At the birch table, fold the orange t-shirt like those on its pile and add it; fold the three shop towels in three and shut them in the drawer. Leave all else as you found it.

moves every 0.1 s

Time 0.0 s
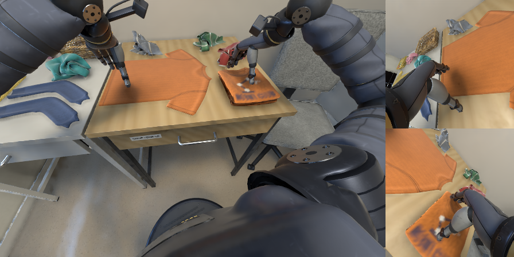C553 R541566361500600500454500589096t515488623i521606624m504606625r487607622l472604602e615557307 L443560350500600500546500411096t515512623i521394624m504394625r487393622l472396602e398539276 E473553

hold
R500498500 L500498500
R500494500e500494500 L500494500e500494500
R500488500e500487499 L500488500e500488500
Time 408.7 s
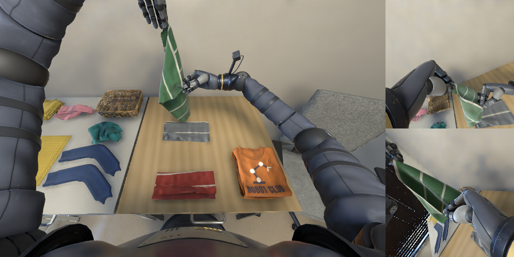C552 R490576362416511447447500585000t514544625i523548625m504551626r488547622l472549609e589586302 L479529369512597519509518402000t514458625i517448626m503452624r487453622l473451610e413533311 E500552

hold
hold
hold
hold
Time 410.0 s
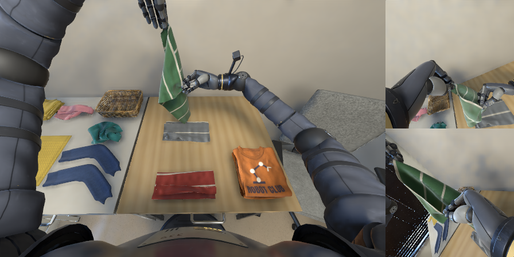C552 R490576362416511447447500585000t514544625i523548625m504551626r488547622l472549609e589586302 L479529369512597519509518402000t514458625i517448626m503452624r487453622l473451610e413533311 E500552

hold
hold
hold
hold
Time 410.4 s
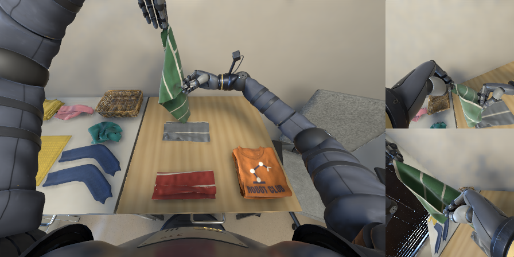C552 R490576362416511447447500585000t514544625i523548625m504551626r488547622l472549609e589586302 L479529369512597519509518402000t514458625i517448626m503452624r487453622l473451610e413533311 E500552

hold
hold
hold
R502499500502501499500 L499499500
R505497501503502497500 L498499500500501500500
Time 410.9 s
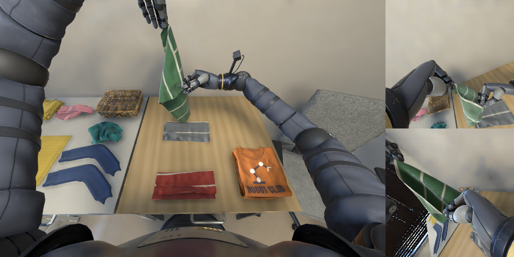C552 R491576362415513448448499585000t514544625i523548625m504551626r488547622l472549609e590586302 L478529369512597519509518402000t514458625i517448626m503452624r487453622l473451610e413533311 E500552

R508495501504502494500 L497499500
R510495501506502492500 L496500499500502500500
R510494501507503492500 L496500499500502500500
R510493501506503492500 L496500500500502500500
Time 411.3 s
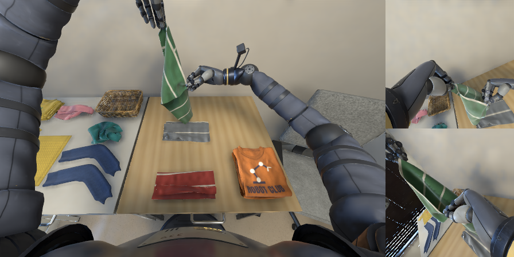C552 R495574363416527453451498587000t514544625i523548625m504551626r488547622l472549609e595581302 L477529369513597518506518402000t514458625i517448626m503452624r487453622l473451610e411534311 E500552

R510493501506503491500e514480499 L496500500500502500500
R509493501507503491500e513480499 L496500500500502500500
R510492501507503492500e511482499 L495499499500502500500
R510492501506503492500 L495499499500502500500
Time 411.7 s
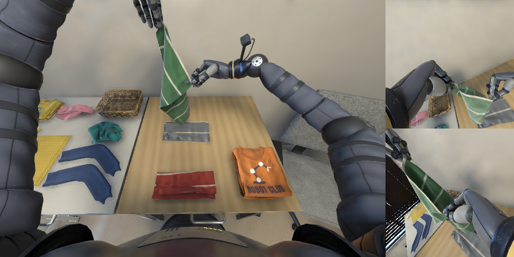C552 R500572363418542461455495589000t514544624i523548625m504551626r488547622l472549609e600573302 L475529368513597518503518402000t514458625i517448626m503452624r487453622l473451610e410535310 E500552

R509492501506503492500 L495500500500502500500
R509491501506503492500 L495500500500502500500
R508491501506502491500 L496500499500502500500
R509491501506503491500 L495500499500502500500
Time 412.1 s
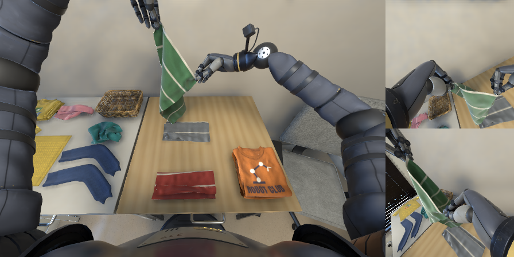C552 R504569364423556469458492590000t514544624i523548625m504551626r488547622l472549609e604565301 L473529368514597518500518402000t514458625i517448626m503452624r487453622l473451610e408536310 E500552

R509491501505503491500 L495501500500502500500
R509489501505503491500 L495501499500503500500
R508489501505503491500 L495502499500503500500
R508488501505504491500 L494503500500503500500
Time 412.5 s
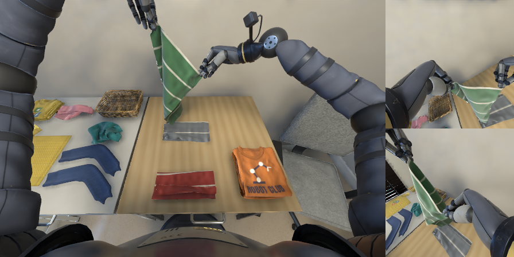C552 R508564365430568477461491592000t514545624i523548625m504551626r488547622l472549609e607558300 L471530368514597517496518402000t514458625i517448626m503452624r487453622l473451610e405537309 E500552

R508488501505504491500 L494503500500503500500
R508488501505503491500 L494503499500503500500
R507488501505503490500 L495503499500503500500
R506488501505503490500 L496504499500503500500
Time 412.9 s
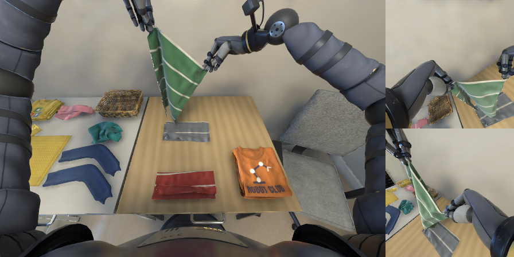C552 R512560366440579487465489593000t514545624i523548625m504551626r488547622l472549609e608550299 L468532368515597516491518402000t514458625i517448626m503452624r487453622l473451610e402539308 E500552

R505488501505503491500 L496505499500502500500
R504489500505503491500 L495505500500502500500
R503489500505504491500e497480500 L496504500500503500500
R503488501504504491500 L497505499500503500500
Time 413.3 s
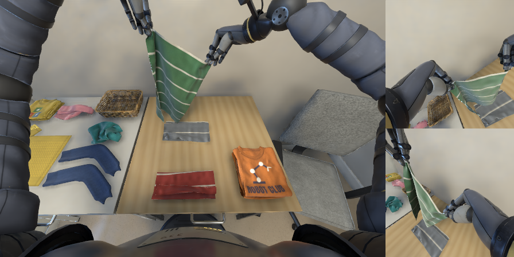C552 R514555367451587496469487594000t514545624i523548625m504551626r488547622l472549609e607542299 L467534368516597516488518402000t514458625i517448626m503452624r487453622l473451610e400541307 E500552

R503489500504504490500 L497507499500502500500
R503489500504504490500 L496508499500502500500
R502489500504503491500 L496509500500503500500
R502489501504504491500 L497509500
